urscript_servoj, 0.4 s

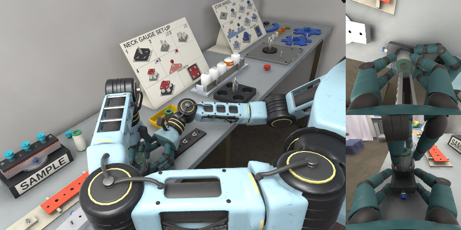R joints 43 0 -44 66 -91 59 -157, 505 174 37, -5 94 -34, 100 5 0, 41, tips 19 -29 131, 19 29 131, -19 33 131, -19 -33 131. L joints 89 47 -84 95 -91 95 -26, 505 213 88, 0 1 -100, 28 -96 -1, 27, tips 19 22 130, 19 -22 130, -19 -24 130, -19 25 130. Torso joints 646. Base. Camera 28 540 608, 58 -60 -56, -76 -65 -9
servoj([0.7432, 0.0039, -0.7692, 1.1493, -1.5815, 1.0347, -2.7460]) # right
rq_move(161) # right
set_thumb([0.019, -0.029, 0.131]) # right
set_index([0.019, 0.029, 0.131]) # right
set_middle([-0.019, 0.033, 0.131]) # right
set_ring([-0.019, -0.033, 0.131]) # right
servoj([1.5551, 0.8190, -1.4727, 1.6585, -1.5805, 1.6623, -0.4478]) # left
rq_move(193) # left
set_thumb([0.019, 0.022, 0.130]) # left
set_index([0.019, -0.022, 0.130]) # left
set_middle([-0.019, -0.024, 0.130]) # left
set_ring([-0.019, 0.025, 0.130]) # left
set_torso([0.646])
set_base([0.000, 0.000, 0.0000])

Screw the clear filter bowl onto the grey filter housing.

servoj([0.7424, 0.0007, -0.7696, 1.1479, -1.5830, 1.0289, -2.7462]) # right
rq_move(160) # right
set_middle([-0.019, -0.004, 0.118]) # right
set_ring([-0.019, 0.005, 0.117]) # right
servoj([1.5450, 0.8240, -1.4626, 1.6701, -1.5867, 1.6627, -1.5094]) # left
rq_move(227) # left
set_thumb([0.017, 0.004, 0.123]) # left
set_index([0.026, 0.009, 0.115]) # left
set_middle([-0.012, 0.013, 0.109]) # left
set_ring([-0.012, -0.013, 0.108]) # left
set_base([0.000, 0.000, 0.0001])
